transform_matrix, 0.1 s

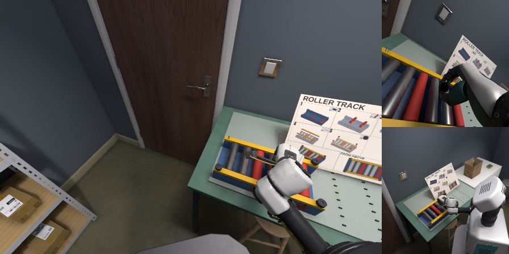R 330 -398 142, 23 -22 -95, 66 -68 32, 20, tips 15 30 124, 24 65 125, 6 65 125, -10 43 56, -22 42 51. Base. Camera 69 -21 654, 69 -14 -71, -20 -98 0
matrix: 0.717 0.659 0.227 0.330 0.697 -0.682 -0.222 -0.398 0.009 0.317 -0.948 0.142; gripper: 0.020; thumb: 0.015 0.030 0.124; index: 0.024 0.065 0.125; middle: 0.006 0.065 0.125; ring: -0.010 0.043 0.056; little: -0.022 0.042 0.051
base: 0.000 0.000 0.000

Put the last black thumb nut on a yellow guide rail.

matrix: 0.594 0.773 0.223 0.364 0.805 -0.573 -0.155 -0.378 0.008 0.272 -0.962 0.147; gripper: 0.005; thumb: 0.017 0.042 0.121; index: 0.023 0.059 0.123; middle: 0.006 0.057 0.122; ring: -0.010 0.043 0.055; little: -0.021 0.042 0.051
